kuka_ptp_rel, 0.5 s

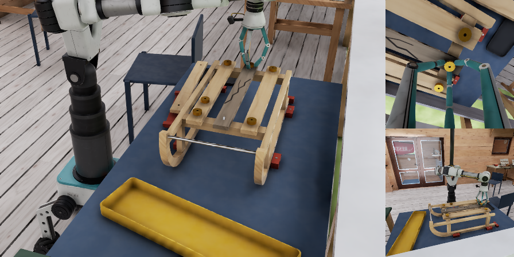R joints 107 2 -106 55 -72 84 150, 627 115 191, 0 0 -100, 17 99 0, 28, tips 0 -20 200, 17 11 200, -18 9 200. Torso joints 292. Base. Camera 795 -1445 907, -20 82 -54, 97 24 1

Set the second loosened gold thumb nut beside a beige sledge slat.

PTP_REL {A1 -1.38, A2 0.13, A3 3.11, A4 -0.27, A5 -3.14, A6 1.77, A7 -55.71}
GRIP(9.1)
SET_thumb({thumb_x 0.0, thumb_y 10.8, thumb_z -4.3})
SET_index({index_x -15.3, index_y -9.2, index_z -6.0})
SET_middle({middle_x 16.0, middle_y -8.8, middle_z -6.0})
